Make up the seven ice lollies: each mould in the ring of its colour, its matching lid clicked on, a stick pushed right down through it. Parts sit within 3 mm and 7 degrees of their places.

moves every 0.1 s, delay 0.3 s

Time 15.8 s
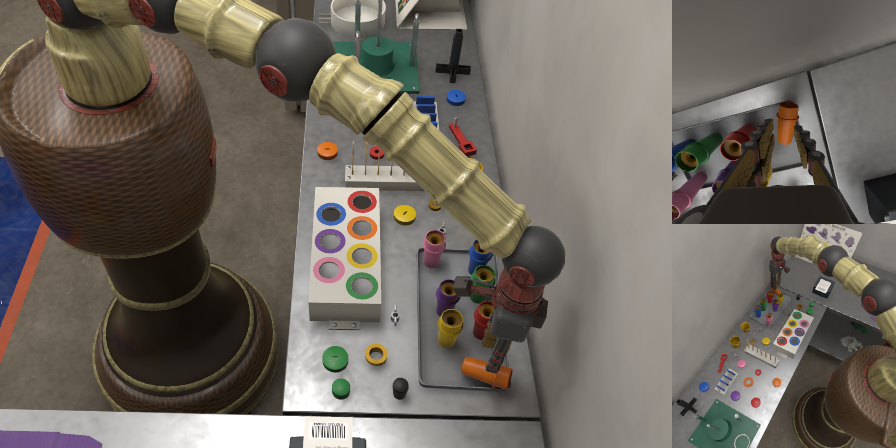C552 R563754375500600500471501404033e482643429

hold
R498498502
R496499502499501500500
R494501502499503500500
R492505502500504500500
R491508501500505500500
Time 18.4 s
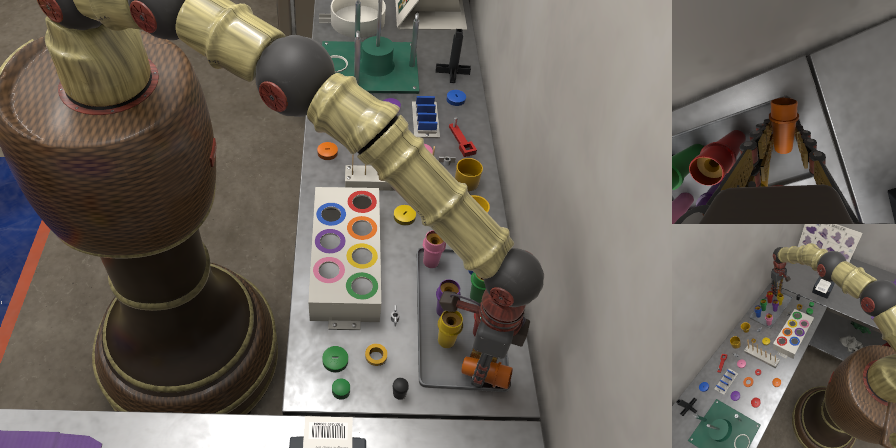C552 R559767375501600500464500407035e482649429

hold
hold
hold
hold
R498498502500500500500
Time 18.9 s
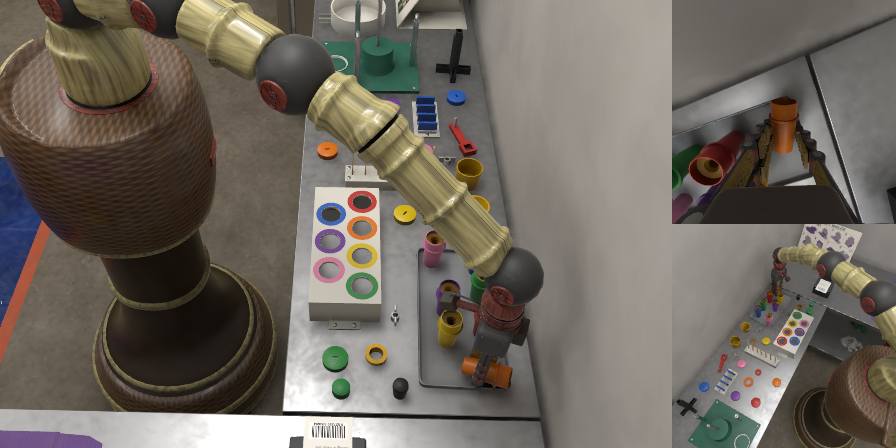C552 R559767375500600499464500407034e482649429

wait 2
R498491501
R498483501
R498468500499499499500
R495457501499498497500
R490451501498495493500
R481454501497493490500
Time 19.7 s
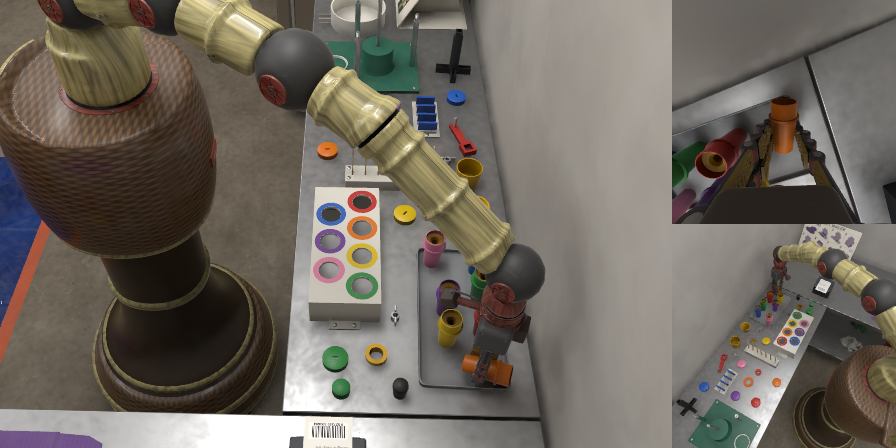C552 R559763375500600500464500407034e481646429

R474464502496491488500
R469475504496490486500
R467485506497490485500
R466489506498491484500
R467492506498492484500
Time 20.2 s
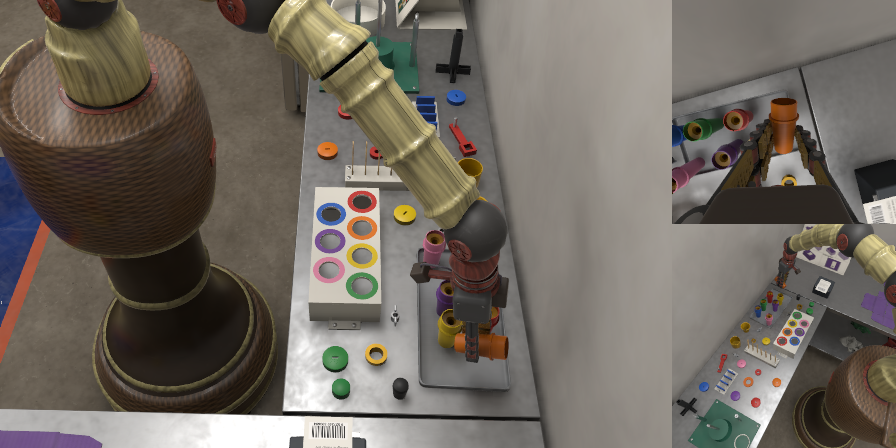C552 R553744375515599495473499404034e472617431

R467494506498492485500e469488499
R468496507498492485500
R468496507499493484500
R468497508499493482500
R467497508499494481500
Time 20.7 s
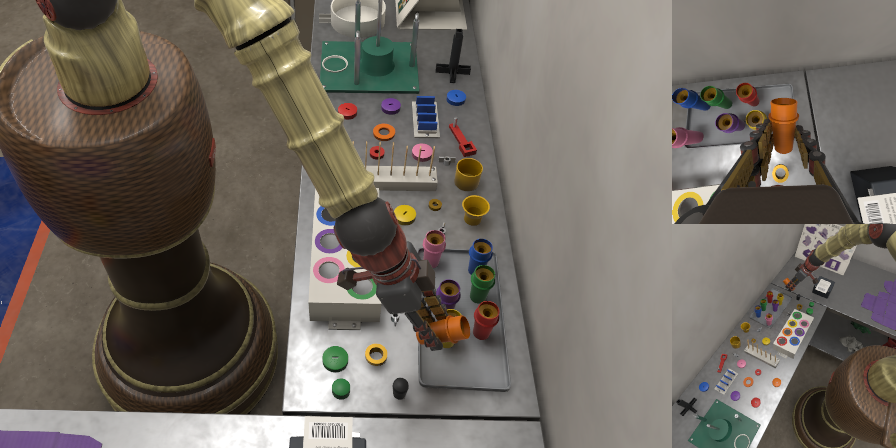C552 R534739379545589494489499401034e453601433

R466499509499494481500
R467500509500495481500
R467501509500495481500e473522492
R466502509501495480500e480519483
R465504509501496480500
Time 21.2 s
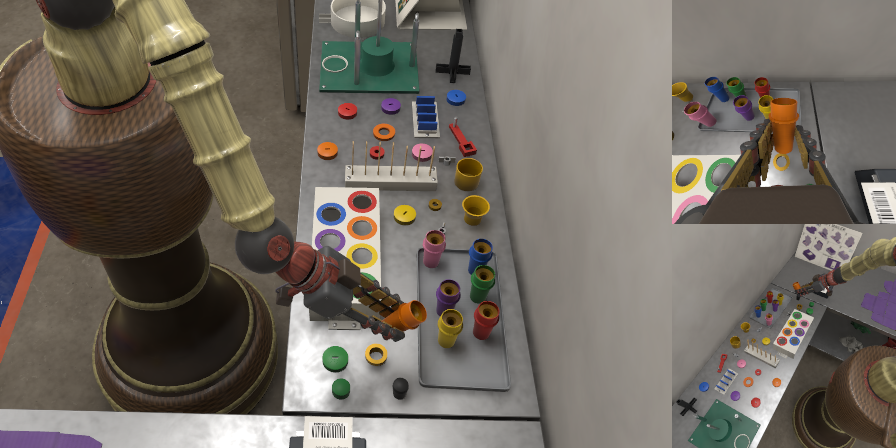C552 R519739382569573498499498400034e431609438

R464506509501497480500
R463509510501497481500
R462513511501497481500
R462520510502497481500
R465530510502498483500
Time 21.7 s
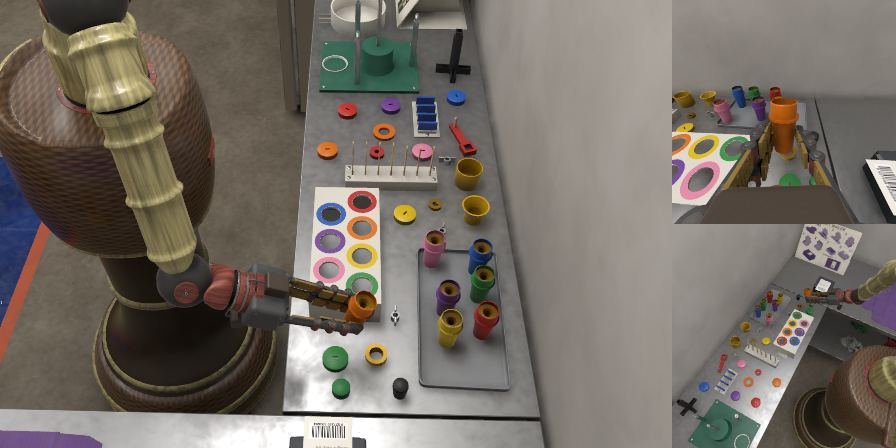C552 R500741386591542504506497400034e417620433

R471537508501499486500e491555460
R482538506501500491500
R490534504501500495500
R495523504
R498511503
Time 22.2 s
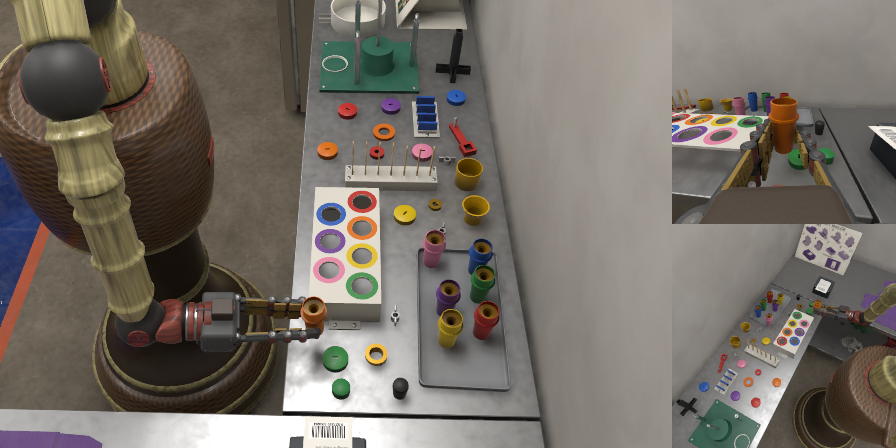C552 R483755390599514508508497400034e408644420

R499503502e500505502
R499500501e500503502
Re500501501
hold
R500499500
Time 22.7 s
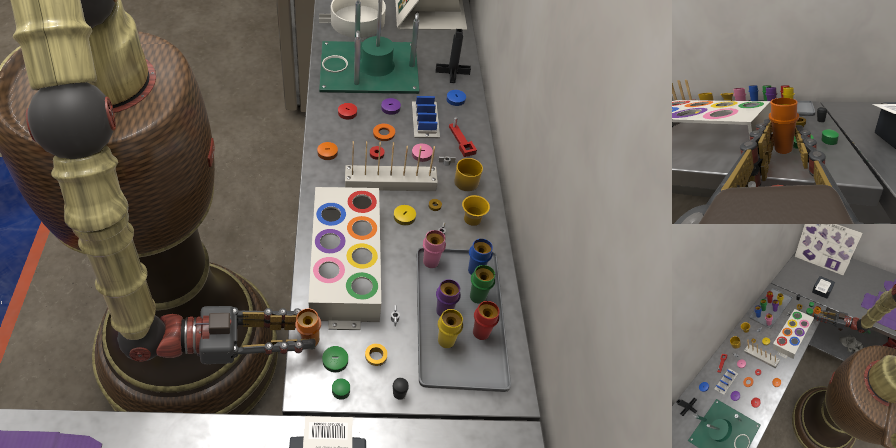C552 R482764391599511508508497400034e407657416

R500501501499500502500
R500503501499500503500
R500505501
R500506501500500501500
R500505501
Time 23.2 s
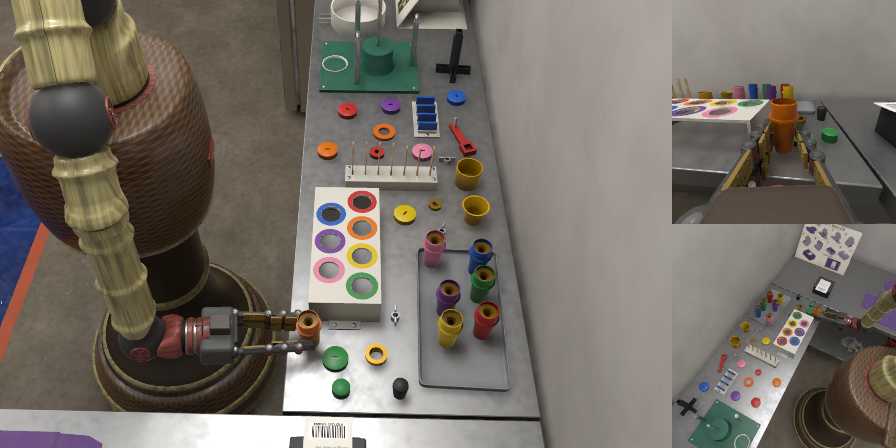C552 R482765391599512508508497400034e407657416

R499504501
R499502501
R499501501
hold
hold
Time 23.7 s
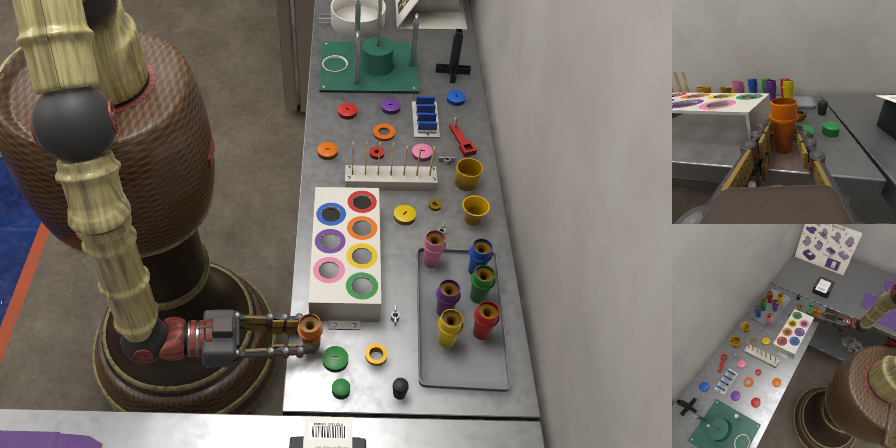C552 R482768391599514508508497400034e407659416

hold
R499500500
R499499500500500501517
hold
hold
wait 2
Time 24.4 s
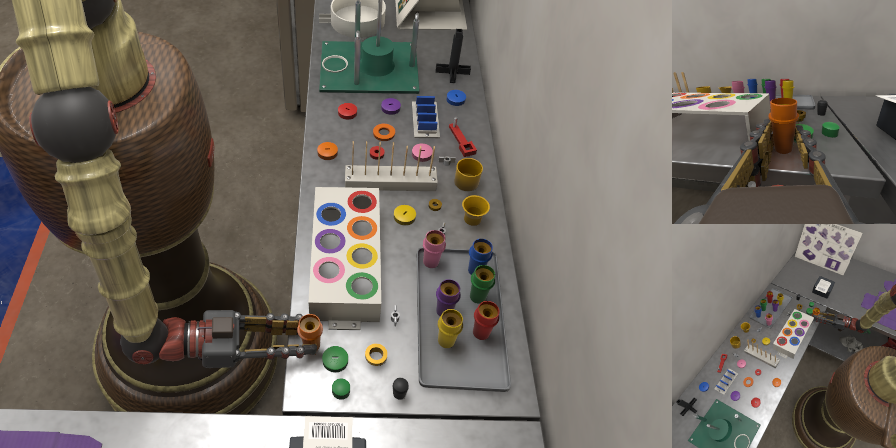C552 R482768391599514508508497400034e407659416

hold
hold
hold
hold
hold
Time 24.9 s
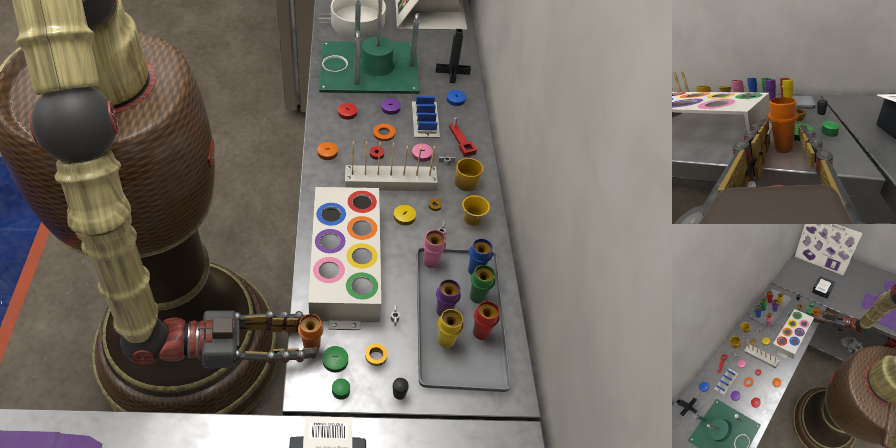C552 R482769391599515508508497400051e407659416

hold
hold
R500498500
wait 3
R494497501
R487495500500500501500
R479489499500500505500
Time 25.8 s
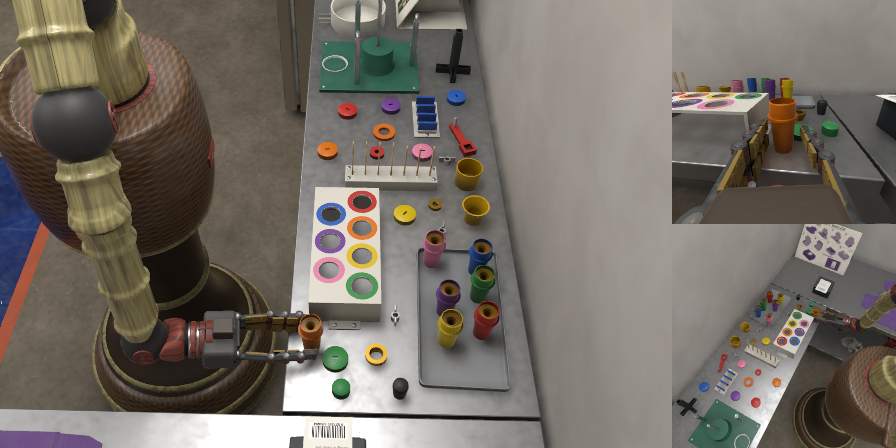C552 R482768391599515508508497400051e407658416

R475482498500501510500
R479478499499501515500
R486477501499501517500
R494477501499501519500
R498478502499501519500
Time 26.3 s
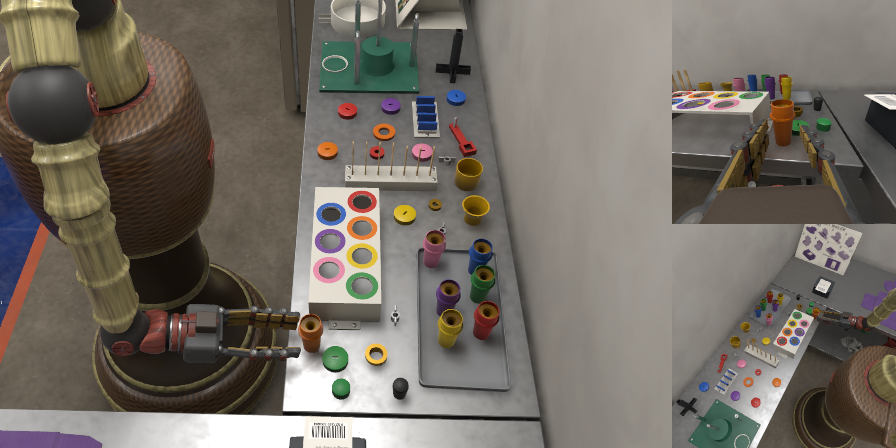C552 R474764390597524507507498400051e403650416

R500479502499501519500
R501480502499501519500
R503481501499501519500
R505483501499501519500
R506485502500501519500
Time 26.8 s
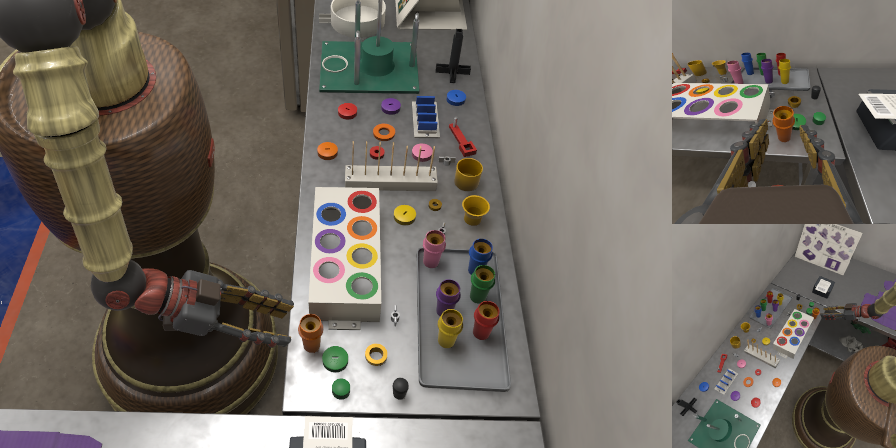C552 R471754390584555503505498400051e404622426

R507486502500501519500
R508487501500502519500
R508488501499502519500
R509489502499501518500
R510491502500501518500
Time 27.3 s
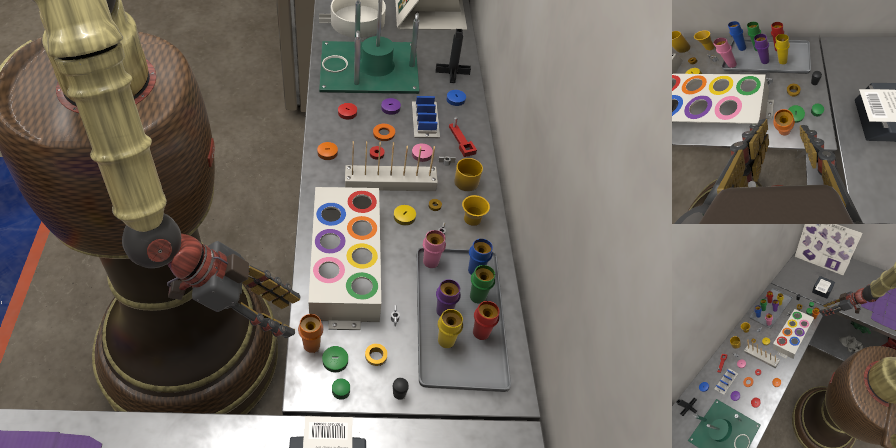C552 R475746391560580501503499400051e412601436

R510493502500501519500
R511496502500501519500
R511499502500501518500
R510502502501502517500
R508505502501502515500
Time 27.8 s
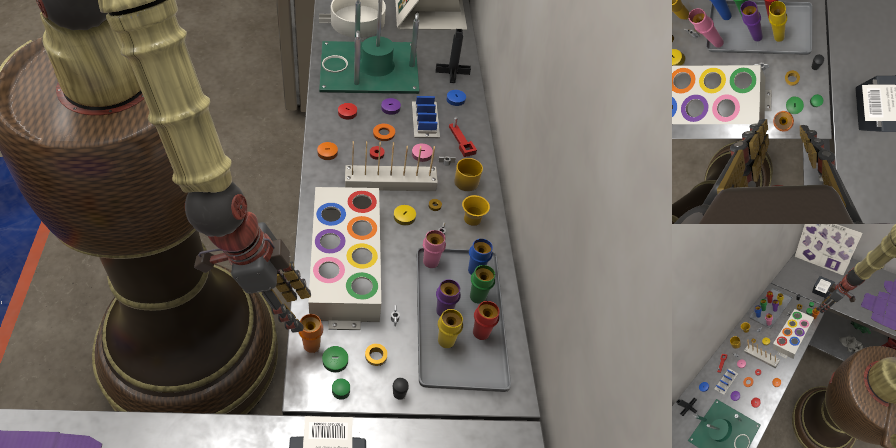C552 R480742391531595499500499400051e427587435

R505507502500501513500
R502508501499500510500
R501507501499500506500
R500505501500501503500
hold
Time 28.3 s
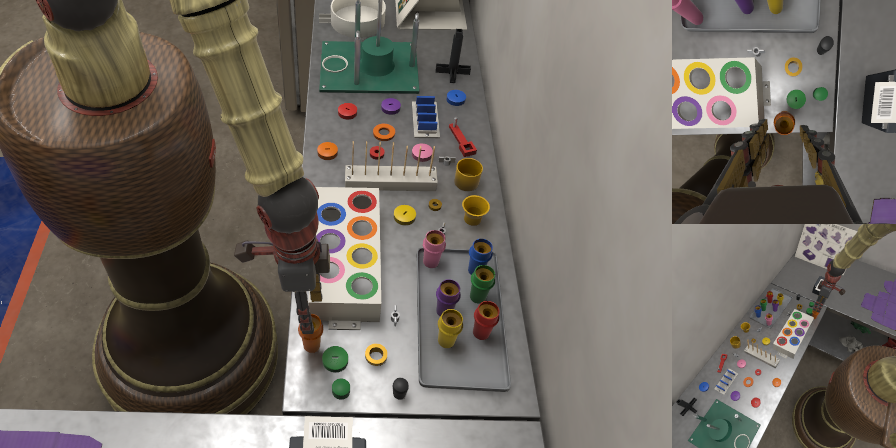C552 R485744391506600500498500400051e445585431

hold
hold
R499503502
R499508502
R499512501
R499512500
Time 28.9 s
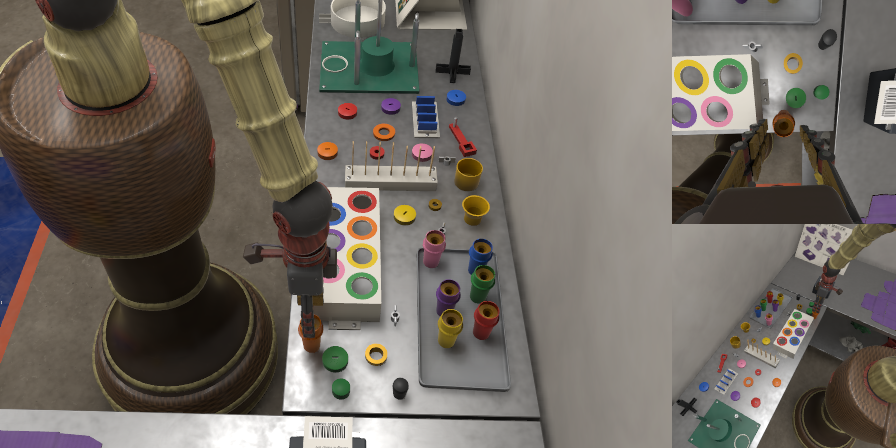C552 R485747391500600500498500400051e448588431

R498511501
R499508501500499499482
R500503501
R499501501500500500500
hold
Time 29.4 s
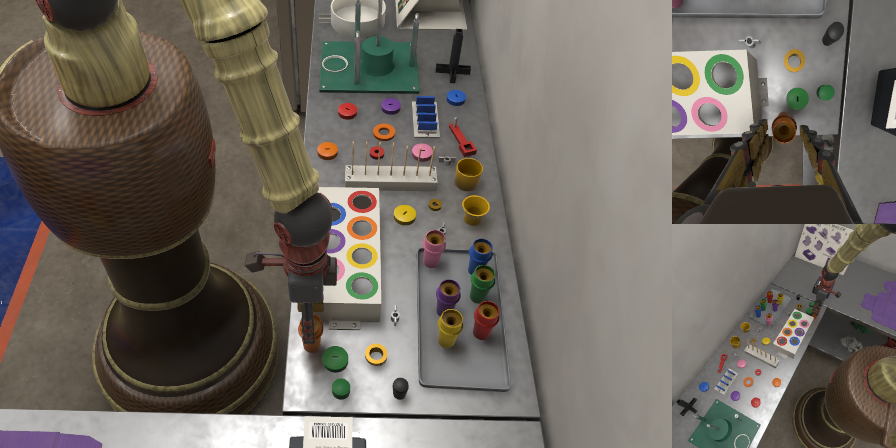C552 R485753391500600500498500400051e450592428

hold
hold
hold
hold
hold
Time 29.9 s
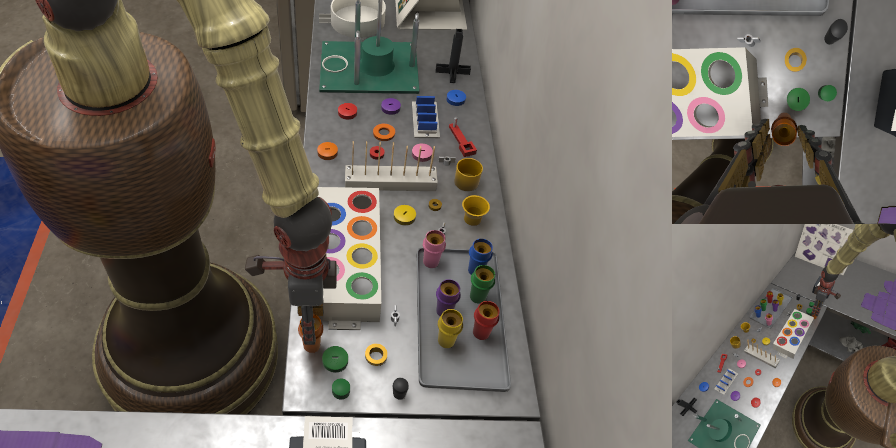C552 R485755391500600500498500400042e451593428

R499492501500500500495
R499484502
R501470503
R502459507
R505453516
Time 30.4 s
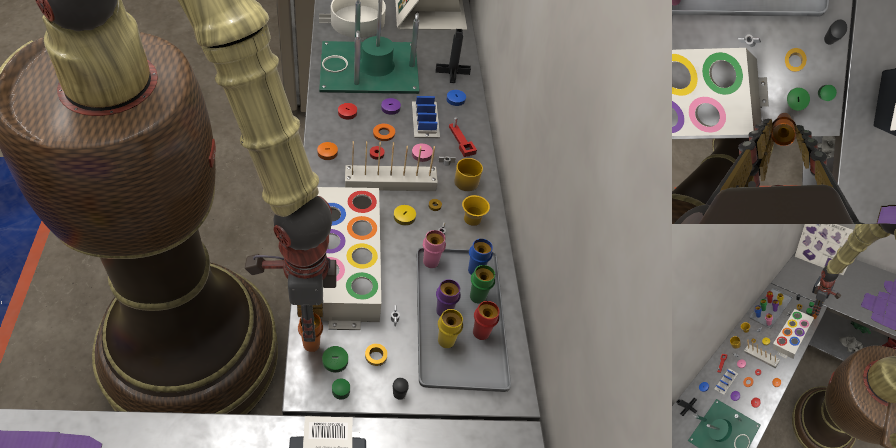C552 R485753391500600500498500400037e450593428

R509455526
R515467538
R519479546
R521490551
R521493552
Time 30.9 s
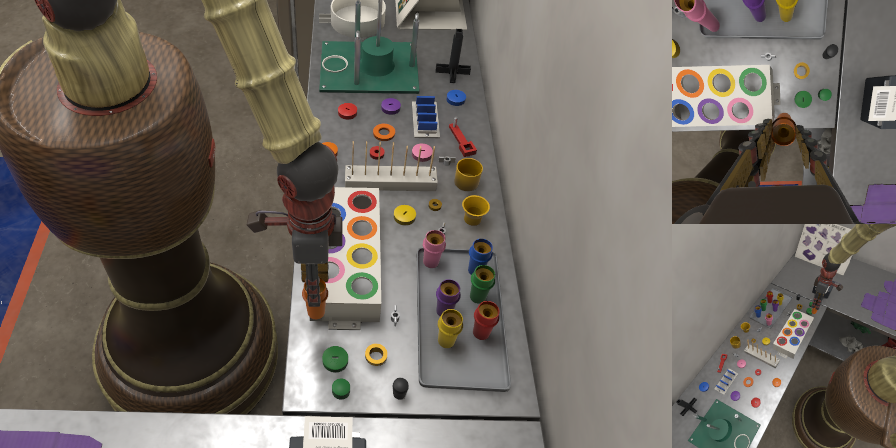C552 R489733399500600499498499400037e445579438

R520495552
R520496552
R520499552
R519502551
R516508543
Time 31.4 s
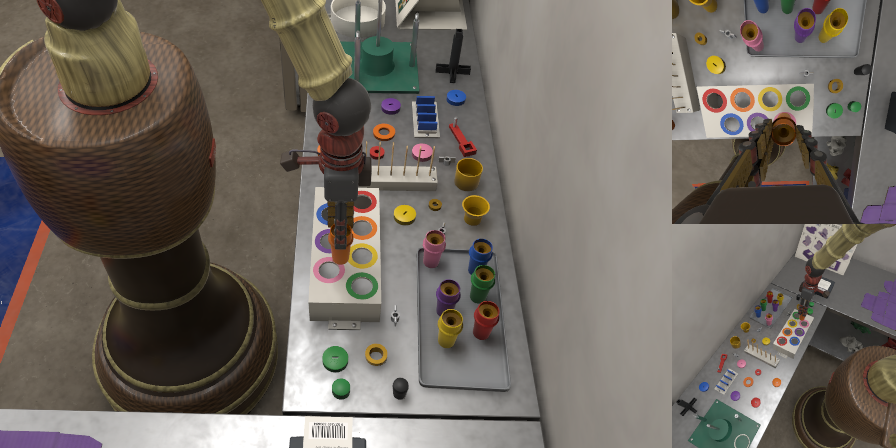C552 R500729425500600499498499400037e449573454

R513512533
R507513519
R502510507
R499505501
hold
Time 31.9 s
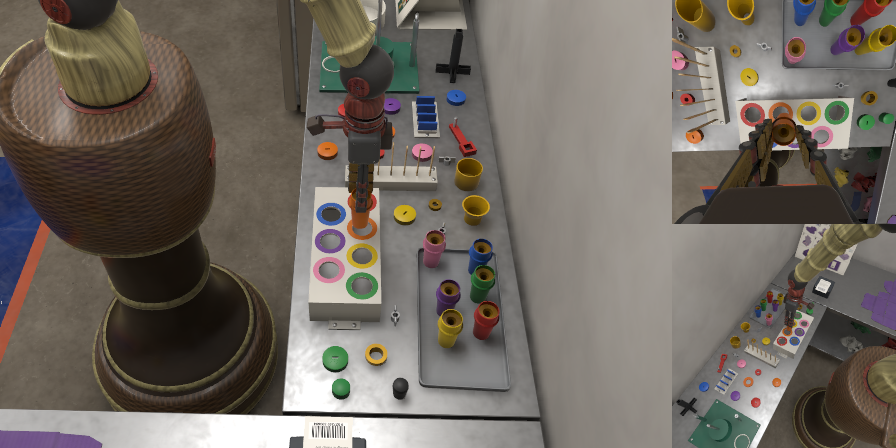C552 R509732445500600499498499400037e456574466

R499499500
hold
hold
hold
R499502501
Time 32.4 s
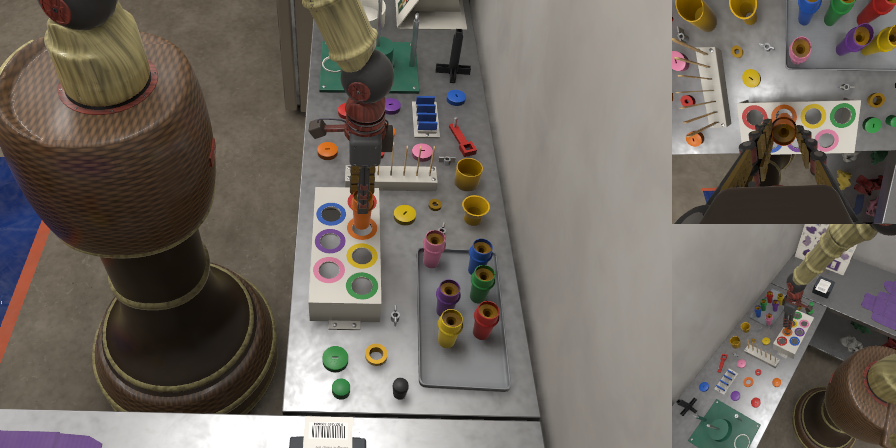C552 R510735447500600500498500400037e458576466

R499506500
R499513500
R500518500
R499523501
R499523501
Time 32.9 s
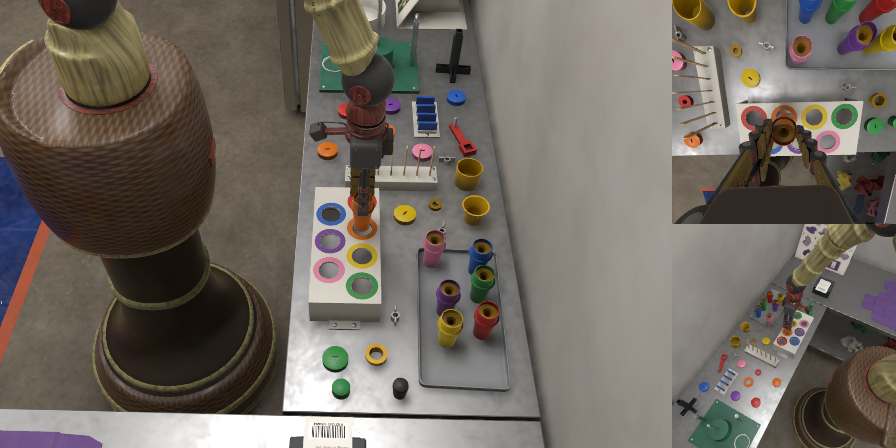C552 R510737447500600500498500400037e459578465

R499521500
R499518500
R499513500
R499507501
R498502501
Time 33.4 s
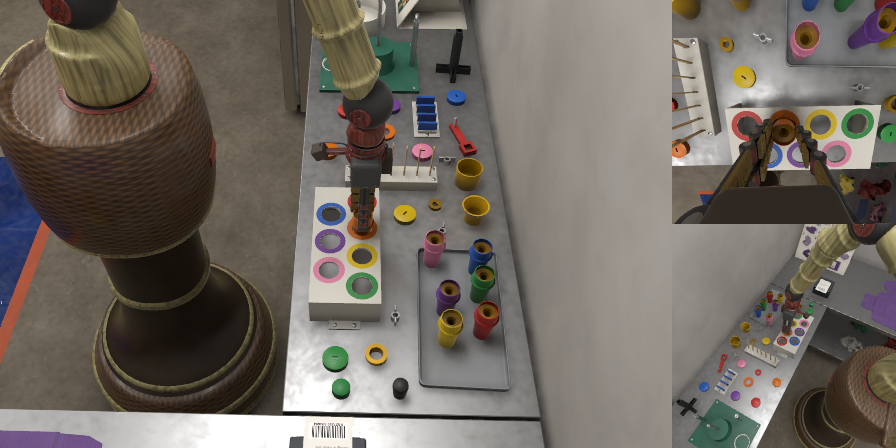C552 R510750447500600500498500400037e465586463

R498500501
hold
R499500500499500500500
hold
hold
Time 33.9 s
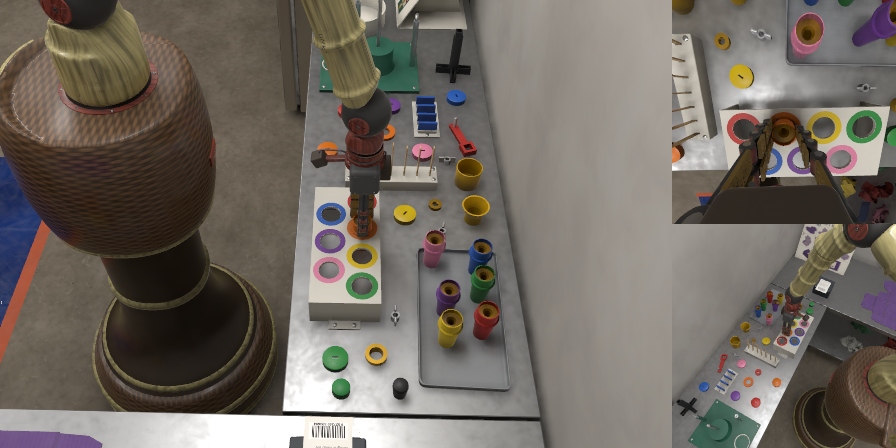C552 R510753447500600500498500400037e468589462

R499500501500500500515
hold
hold
R499500500
hold
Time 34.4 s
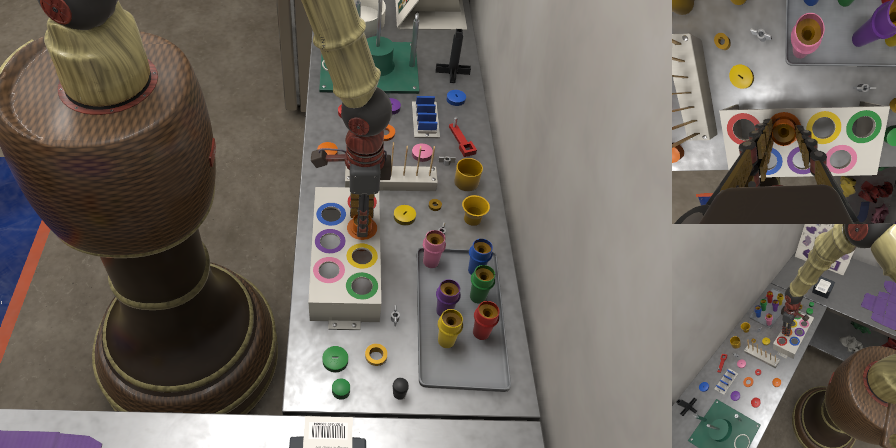C552 R510753447500600500498500400037e468589462

hold
hold
hold
hold
hold
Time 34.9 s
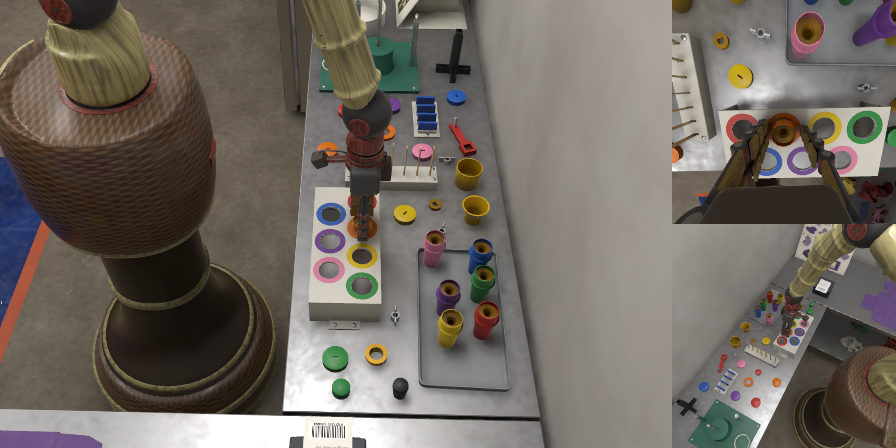C552 R510753447500600500498500400052e468589462

R499492501
R500484500
R508475498500503500500
R517472496500507500500
R534476491500512500500
R546485488500516500500
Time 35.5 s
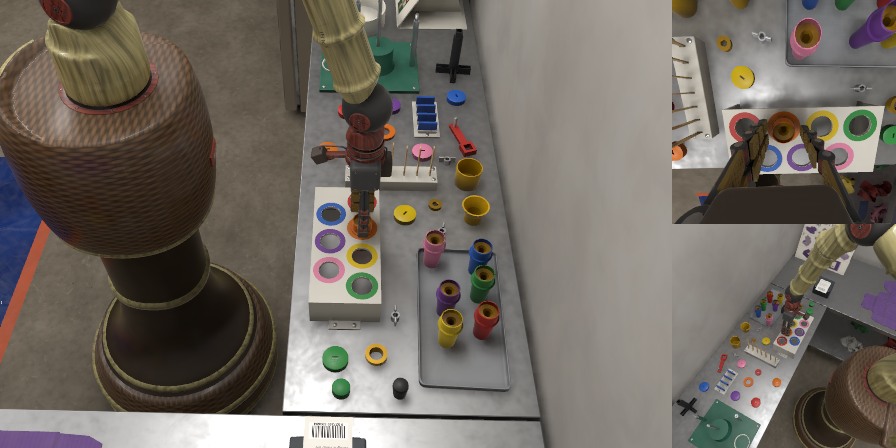C552 R510750447500600500498500400052e466587463

R554494486500518500500
R553499486500518500500
R545503488500516500500
R535506491500513499500
R520509495499508499500
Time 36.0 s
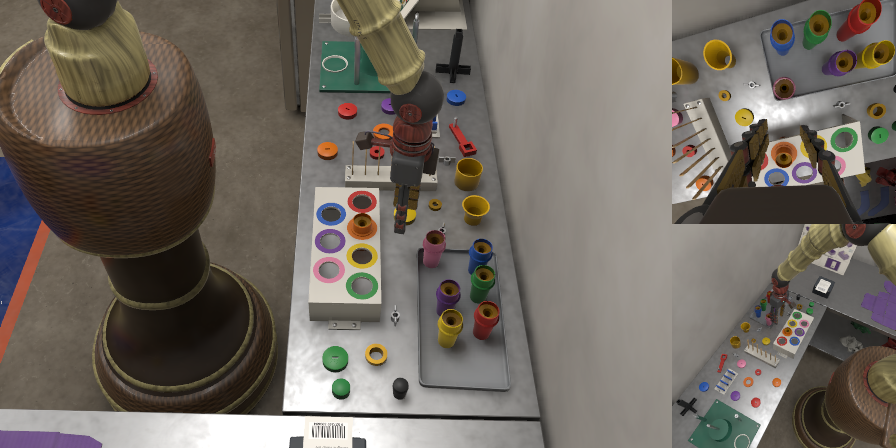C552 R532742441500600500473500404052e470588463

R507508498
R500505500
R499500501500500499500
hold
hold
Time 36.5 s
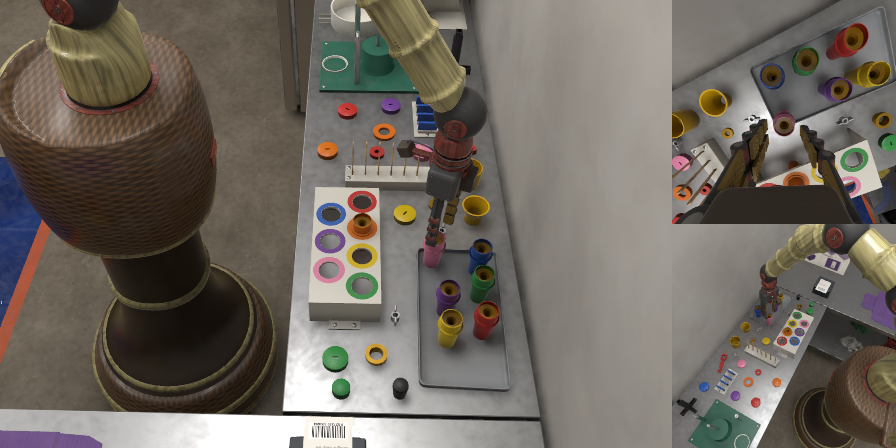C552 R545746437499600500458499409052e478598461

R499503500
R499508500
R499512500
R500512501
R500510501
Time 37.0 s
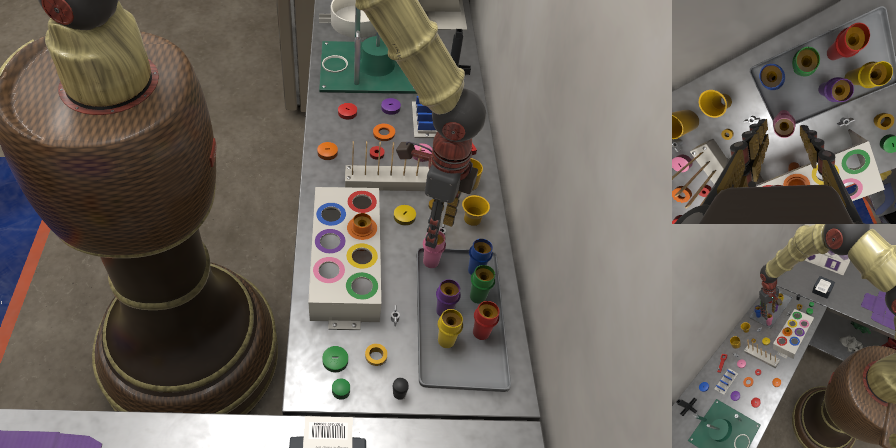C552 R545747437500600500458500409052e478599460

R499507501500500499482
R498504500
R498501500
R499499501
hold
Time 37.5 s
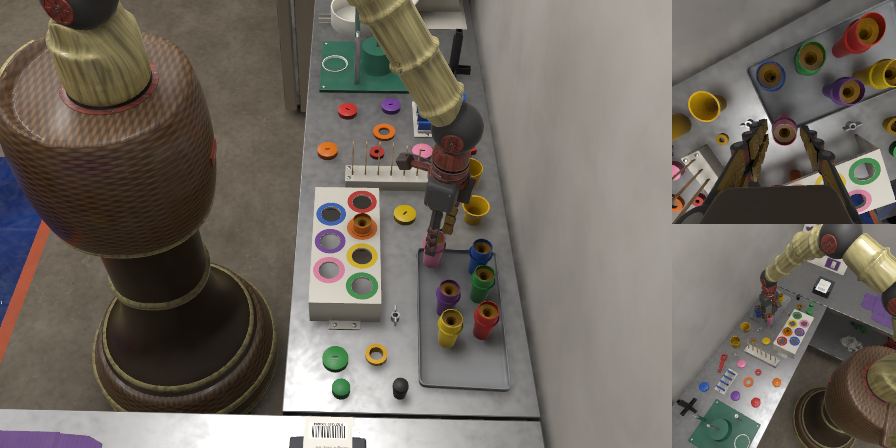C552 R545753437500600500458500409052e480603459

hold
hold
hold
hold
R499492501500500500496
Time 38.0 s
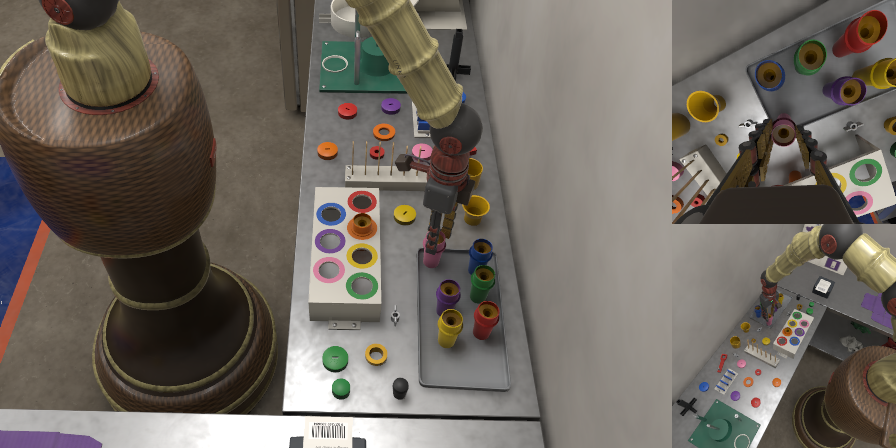C552 R545754436500600500458500409037e480604459

R497485500500501500500
R493472498500503500500
R484463496500505500500
R473459493500509500500
R461464490500513500500
R453472486500516501500
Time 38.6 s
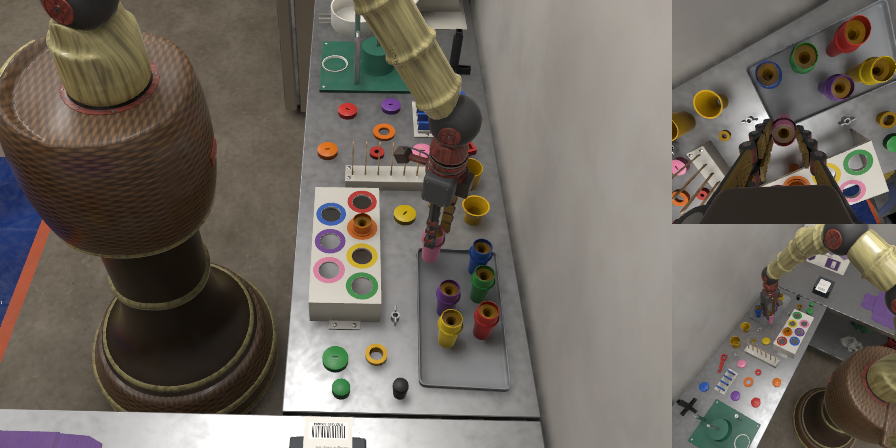C552 R543747436500600500455500411037e478600460

R450480485500518501500
R448486484500518501500
R447490484500518501500
R447493485500519501500
R449497486500518501500
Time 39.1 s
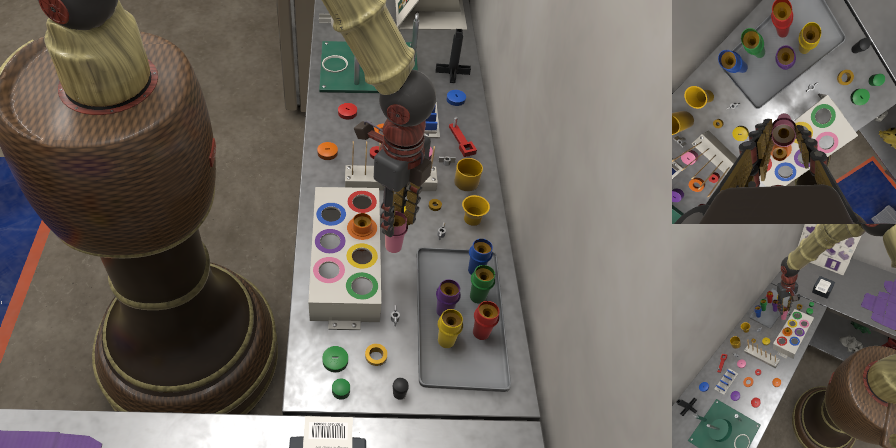C552 R522732430501600500434501425037e462582458

R457503488500515501500
R466508491500511501500
R480511495499507501500
R492510498
R499505501
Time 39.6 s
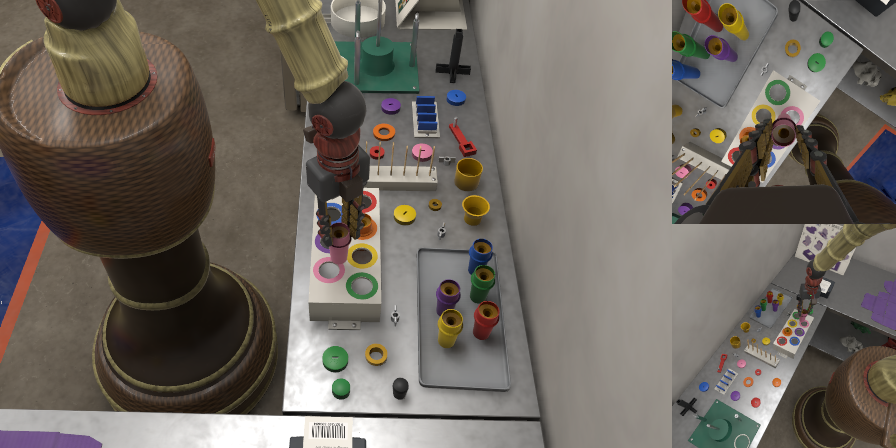C552 R497732423501600500414501448037e449574454

hold
R499498501
hold
hold
hold
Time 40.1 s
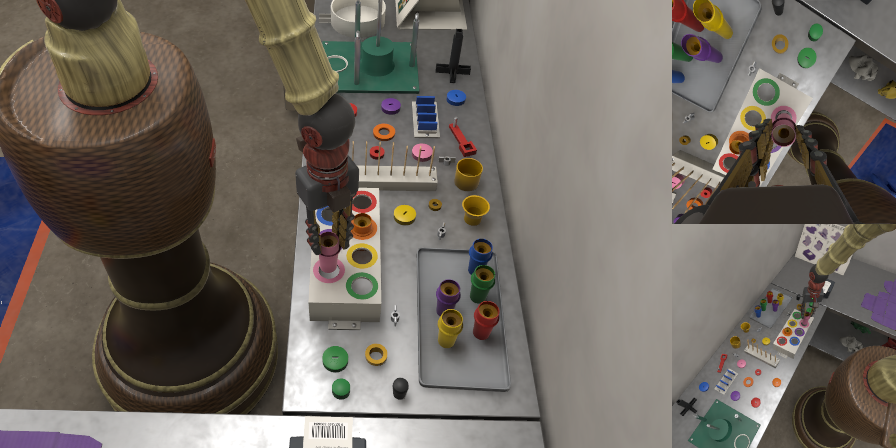C552 R494735422500600499412500452037e449576452

R500501501
R500506501
R499513501
R499518501
R499521501
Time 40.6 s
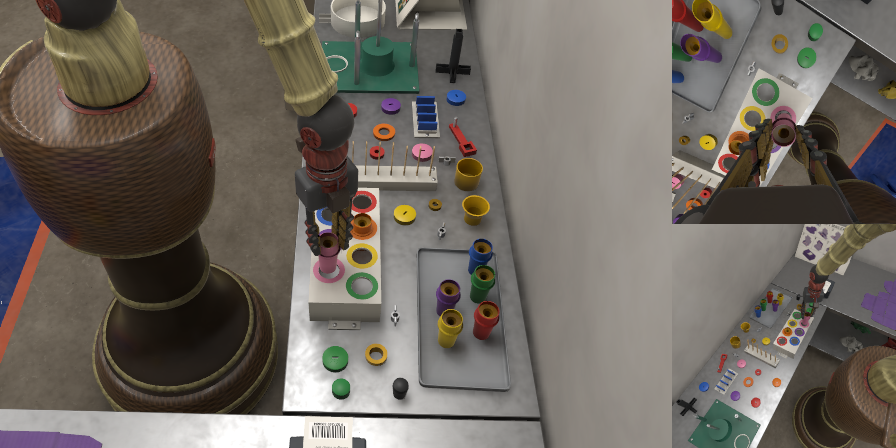C552 R494736422500600499412500452037e449576452

R499523501
R499521501
R498518501
R499511501
R499507501
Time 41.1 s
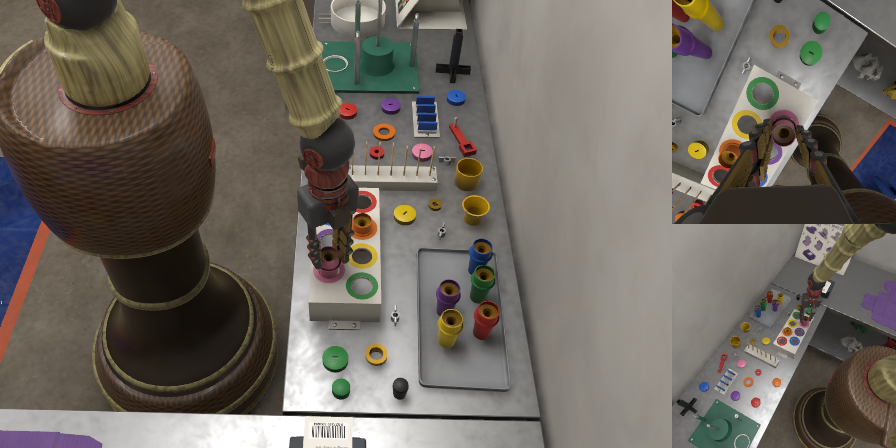C552 R494746421500600500412500452037e454583448

R499503501
hold
hold
R499500501501500500515
hold
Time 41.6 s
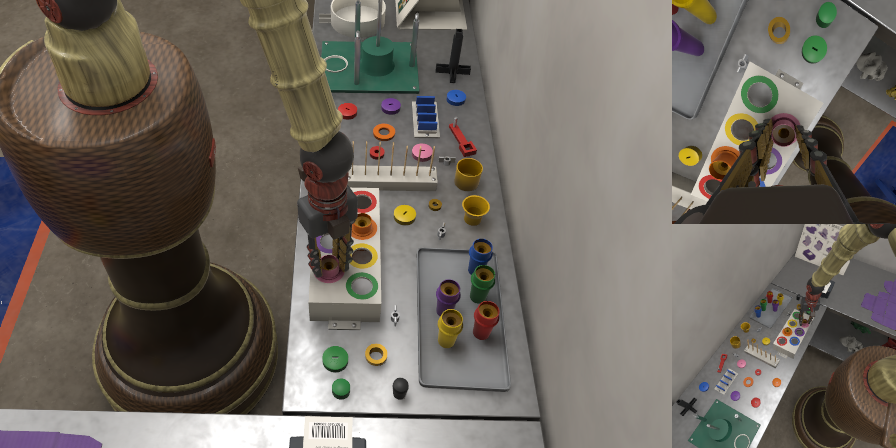C552 R494753421500600499412500452037e457588446

hold
hold
hold
hold
hold
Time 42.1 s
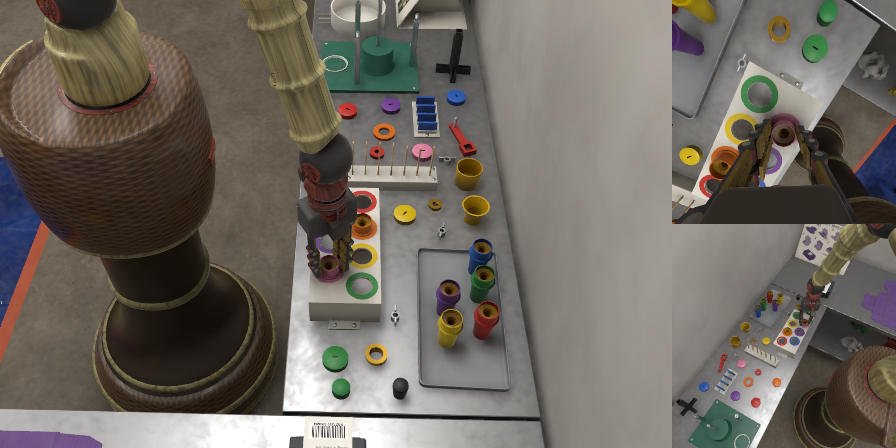C552 R494753421500600501412501452041e457588446

hold
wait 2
R499491501
R500484500
R508476496
R519473490499501500500
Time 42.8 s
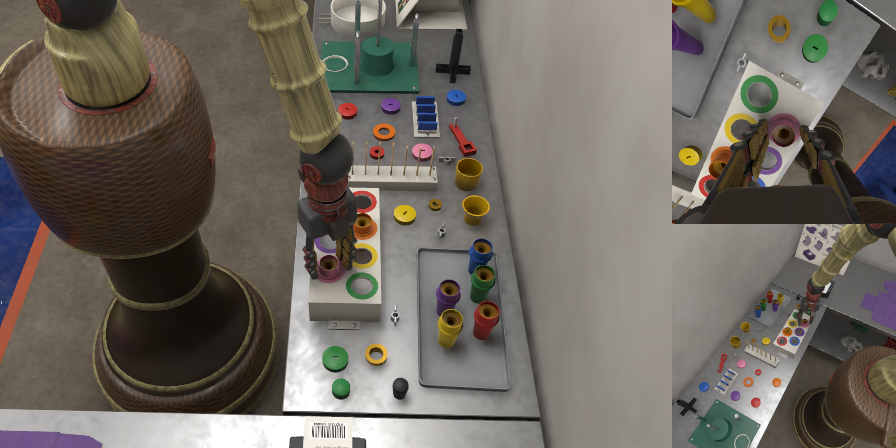C552 R494753422500600500412500452052e458589446

R534476483
R544483478500501501500
R550489474501502500500
R551492473
R550494474500501499500
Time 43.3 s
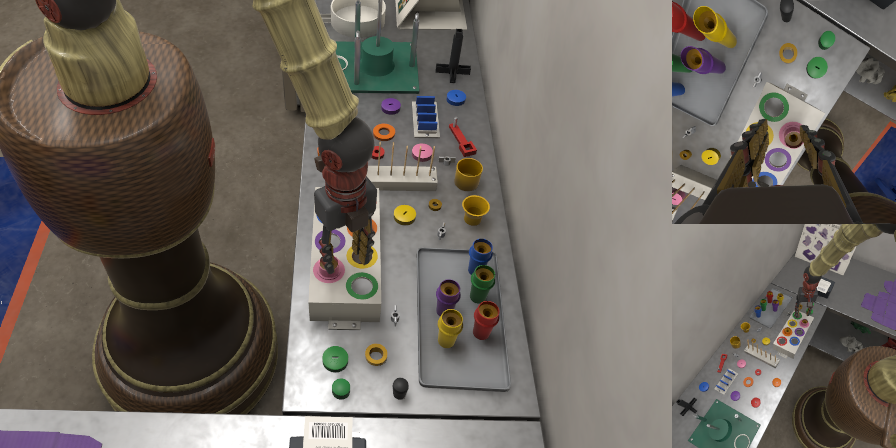C552 R501743417500600499412500452052e456584448

R549495475499501499500
R549498475499502499500
R548502475
R542507479
R532511484499501499500
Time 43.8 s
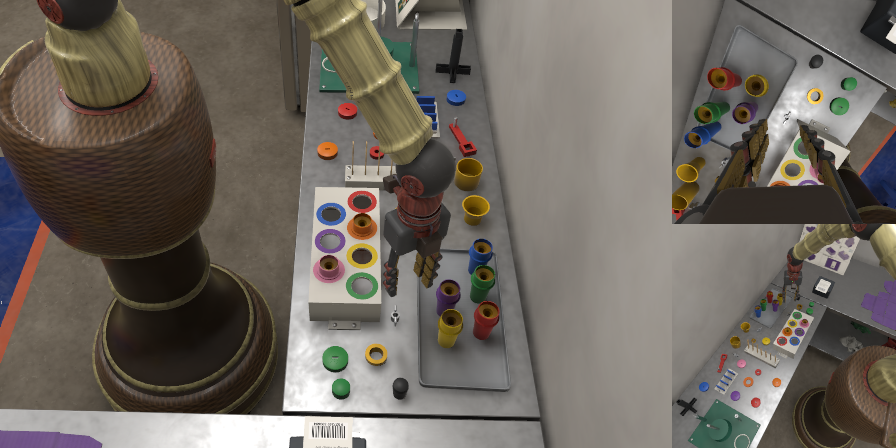C552 R530740401499600501411500455052e466595442

R518512492
R506510498
R499504501
R498500501
hold
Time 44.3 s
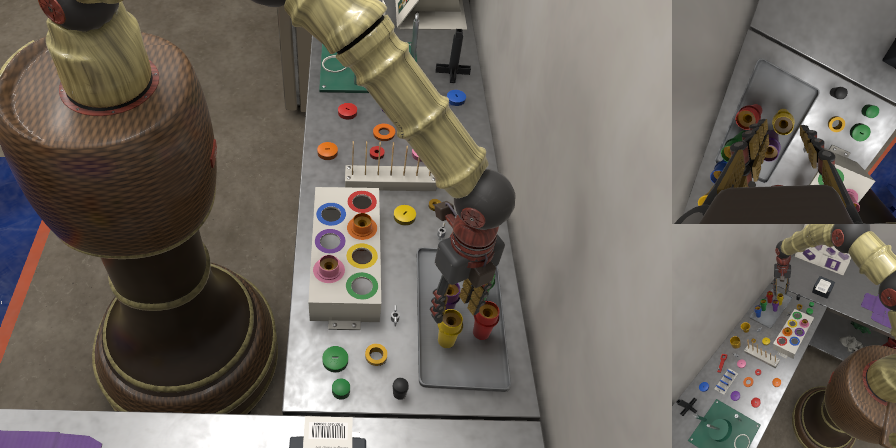C552 R547745392499600500410499457052e476611437

hold
R500503501
R500507501
R499511501
R499512501
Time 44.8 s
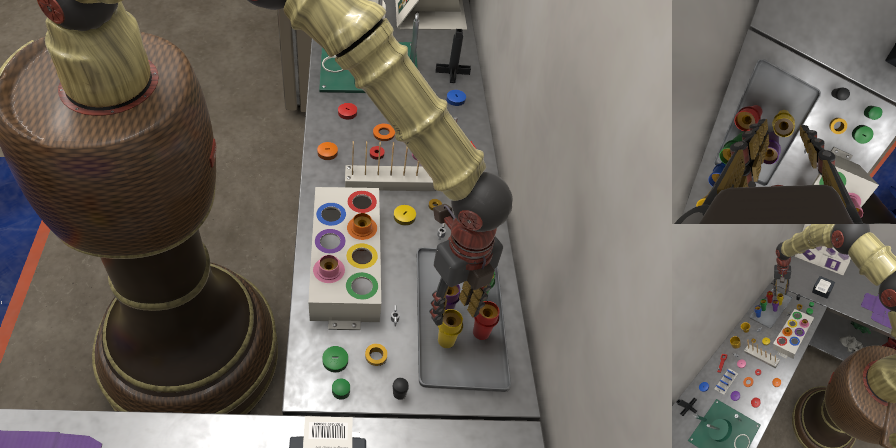C552 R547746392500600500410500457052e476612437

R499510501
R499508501500500500482
R498504501
R498501501
R499498501
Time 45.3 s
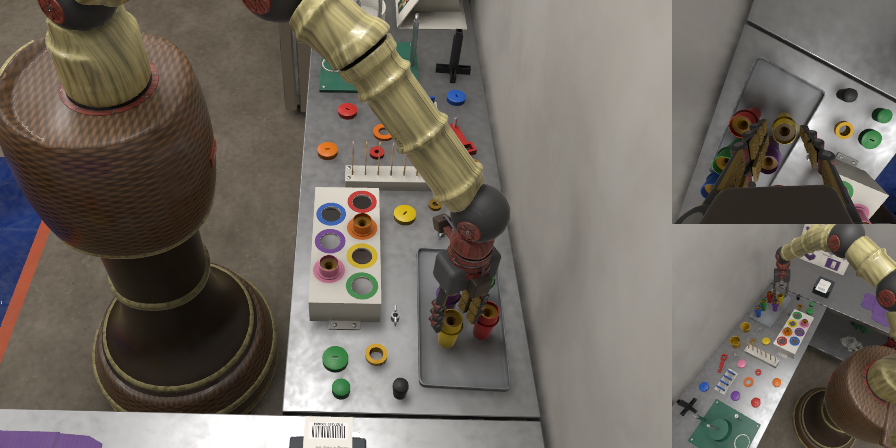C552 R547753392500600500410500457052e478616436

hold
hold
hold
hold
R499498501500500500496
